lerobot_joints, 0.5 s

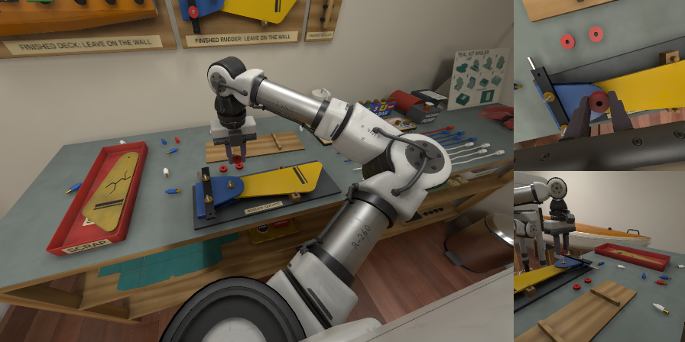R joints 71 106 -70 113 -67 101 -130, 645 -79 132, 1 0 -100, -5 -100 0, 27. Torso joints 540. Base. Camera 248 -23 474, 68 -20 -71, -29 -96 0
{"j1.pos": 71.3, "j2.pos": 106.3, "j3.pos": -70.0, "j4.pos": 113.3, "j5.pos": -67.1, "j6.pos": 100.9, "j7.pos": -129.8, "grip.pos": 24, "t1.pos": 540.4, "forward.pos": 0.0, "left.pos": 0.0, "turn_left.pos": 0.0}

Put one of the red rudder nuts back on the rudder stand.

{"j1.pos": 69.7, "j2.pos": 102.5, "j3.pos": -64.8, "j4.pos": 120.2, "j5.pos": -65.9, "j6.pos": 104.5, "j7.pos": -158.1, "grip.pos": 0, "t1.pos": 539.8, "forward.pos": 0.0, "left.pos": 0.0, "turn_left.pos": 0.0}
